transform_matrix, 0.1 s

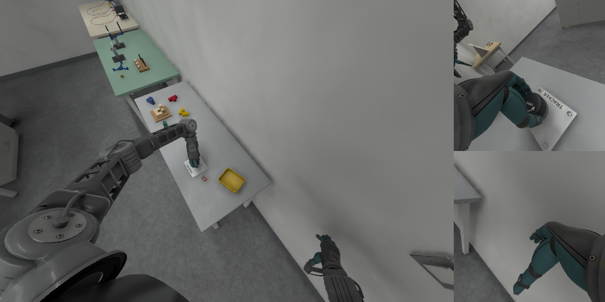R 414 -268 123, 0 0 -100, 100 0 0, 96, tips 15 -12 123, 21 106 124, 4 106 125, -13 107 122. L 430 447 70, 0 0 -100, 63 77 0, 49, tips 20 -14 125, 24 -79 125, 5 -78 125, -10 -43 55. Base. Head 37 59. Camera 215 41 875, 41 31 -86, 60 -80 0
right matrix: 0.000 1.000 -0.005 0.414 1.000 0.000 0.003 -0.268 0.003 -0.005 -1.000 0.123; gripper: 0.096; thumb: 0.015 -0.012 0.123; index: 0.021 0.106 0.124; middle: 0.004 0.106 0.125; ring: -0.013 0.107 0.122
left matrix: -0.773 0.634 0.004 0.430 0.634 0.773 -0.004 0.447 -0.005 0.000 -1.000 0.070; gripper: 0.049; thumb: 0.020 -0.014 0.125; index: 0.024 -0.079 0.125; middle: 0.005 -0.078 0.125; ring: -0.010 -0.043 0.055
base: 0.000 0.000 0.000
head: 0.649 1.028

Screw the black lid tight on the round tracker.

right matrix: 0.000 1.000 -0.006 0.413 1.000 0.000 0.005 -0.268 0.005 -0.006 -1.000 0.122
left matrix: -0.645 0.764 -0.001 0.428 0.764 0.645 0.003 0.449 0.003 0.001 -1.000 0.070; gripper: 0.035; thumb: 0.019 -0.050 0.115; index: 0.022 -0.060 0.122; middle: 0.006 -0.059 0.119
